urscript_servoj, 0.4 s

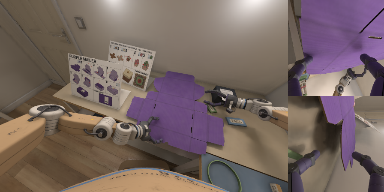R joints 53 57 -89 44 8 62 68, 513 -420 875, 56 76 -33, 20 26 95, 66, tips 0 -41 146, 0 41 147. L joints 58 18 -106 108 -5 -37 -50, 315 -87 829, 31 -74 -60, 93 10 36, 98, tips 0 58 146, 0 -56 147. Torso joints 497. Base. Head 0 49. Camera 99 -2 1363, 66 0 -75, 0 -100 0
servoj([0.9319, 0.9982, -1.5483, 0.7746, 0.1474, 1.0843, 1.1894]) # right
rq_move(122) # right
set_thumb([0.000, -0.041, 0.146]) # right
set_index([0.000, 0.041, 0.147]) # right
servoj([1.0181, 0.3189, -1.8441, 1.8890, -0.0958, -0.6482, -0.8763]) # left
rq_move(57) # left
set_thumb([0.000, 0.058, 0.146]) # left
set_index([0.000, -0.056, 0.147]) # left
set_torso([0.497])
set_base([0.000, 0.000, 0.0000])
set_head([0.0000, 0.8508])

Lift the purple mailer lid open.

servoj([0.9643, 0.9635, -1.5772, 0.9480, 0.1179, 0.8756, 1.1663]) # right
set_index([0.000, 0.040, 0.147]) # right
servoj([1.0118, 0.3135, -1.8514, 1.8833, -0.0789, -0.6605, -0.8983]) # left
rq_move(48) # left
set_thumb([0.000, 0.058, 0.147]) # left
set_index([0.000, -0.061, 0.147]) # left
set_base([0.000, 0.000, -0.0001])
